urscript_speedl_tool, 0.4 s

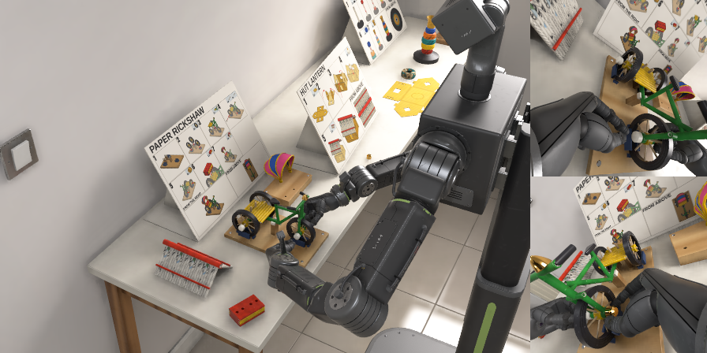R 105 1150 1301, -43 33 -84, -82 25 51, 8, tips 13 24 105, 13 51 106, 6 38 53, -8 35 47, -18 35 43. L 63 1150 1226, 58 22 79, 74 -54 -40, 0, tips 9 -36 103, 17 -42 105, 5 -37 57, -8 -35 51, -18 -33 46. Base. Camera 1984, 0 60 80, 100 0 0

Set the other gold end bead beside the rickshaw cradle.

speedl(in_tool([-0.002, -0.001, -0.010, 0.00, 0.00, 0.00]), a=5) # right
rq_move(193) # right
set_thumb([0.000, -0.016, 0.000]) # right
set_index([-0.002, 0.023, 0.000]) # right
set_middle([0.000, -0.004, 0.014]) # right
set_ring([0.000, -0.002, 0.011]) # right
set_little([-0.001, -0.004, 0.010]) # right
speedl(in_tool([0.000, 0.000, 0.000, 0.00, 0.00, 0.00]), a=5) # left
rq_move(255) # left
set_thumb([0.000, 0.000, 0.000]) # left
set_index([0.000, 0.000, 0.000]) # left
set_middle([0.000, 0.000, 0.000]) # left
set_ring([0.000, 0.000, 0.000]) # left
set_little([0.000, 0.000, 0.000]) # left
set_base([0.000, 0.000, 0.000])
